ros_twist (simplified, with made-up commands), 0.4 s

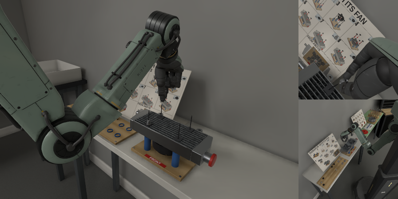R 404 400 198, -1 0 -100, 33 95 0, 0, tips 20 43 148, 22 69 150, 8 53 81, -14 50 72. Base. Camera 384 -228 445, -5 92 -39, 100 7 4

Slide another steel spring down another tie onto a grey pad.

twist: {linear: {x: -0.006, y: 0.002, z: -0.013}, angular: {x: 0.00, y: 0.00, z: 0.00}}
gripper: {position: 0.000}
thumb: {thumb_x: 0.000, thumb_y: 0.000, thumb_z: 0.000}
index: {index_x: 0.000, index_y: 0.000, index_z: 0.000}
middle: {middle_x: 0.000, middle_y: 0.000, middle_z: 0.000}
ring: {ring_x: 0.000, ring_y: 0.000, ring_z: 0.000}
cmd_vel: {linear: {x: 0.000, y: 0.000}, angular: {z: 0.000}}
